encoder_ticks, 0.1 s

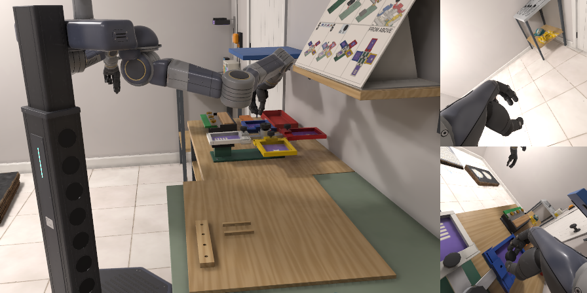R joints 59 80 -76 67 113 -80 -69, 542 -300 148, 7 6 -100, 29 95 8, 18, tips 15 29 124, 25 62 126, 6 61 126, -10 43 56, -22 42 51. L joints 78 72 -72 97 40 -93 61, 467 492 154, -1 0 -100, -58 -82 1, 34, tips 15 -22 124, 24 -71 125, 6 -71 125, -10 -41 66, -21 -39 60. Torso joints 535. Base. Camera -731 -1259 517, 71 64 -31, 67 -75 -2
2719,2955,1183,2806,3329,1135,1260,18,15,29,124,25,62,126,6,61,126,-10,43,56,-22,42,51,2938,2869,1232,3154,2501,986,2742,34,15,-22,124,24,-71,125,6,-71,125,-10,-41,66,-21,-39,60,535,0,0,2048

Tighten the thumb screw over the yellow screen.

2709,2963,1170,2745,3320,1076,1197,3,16,41,121,23,56,124,5,56,124,-11,43,56,-22,42,51,2939,2868,1231,3154,2500,986,2742,34,15,-22,124,24,-71,125,6,-71,125,-10,-41,66,-21,-39,60,536,0,0,2048
